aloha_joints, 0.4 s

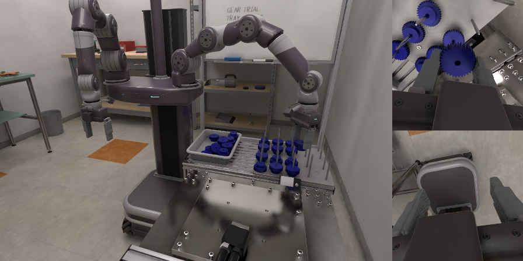R joints -17 19 39 113 0 10 16, 333 -106 131, 0 0 -100, 0 -100 0, 94. L joints 76 56 10 69 -1 45 51, 186 685 142, 0 1 -100, 81 59 1, 51. Torso joints 579. Base. Camera 1045 582 524, -87 -31 -39, -33 94 -2
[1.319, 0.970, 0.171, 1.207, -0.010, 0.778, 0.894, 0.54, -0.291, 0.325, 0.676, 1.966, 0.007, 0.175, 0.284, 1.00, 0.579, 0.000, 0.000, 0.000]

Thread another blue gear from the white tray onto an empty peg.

[1.332, 1.147, 0.072, 0.969, -0.012, 0.930, 0.849, 0.45, -0.290, 0.326, 0.676, 1.966, 0.006, 0.175, 0.283, 1.00, 0.579, 0.000, 0.000, 0.000]
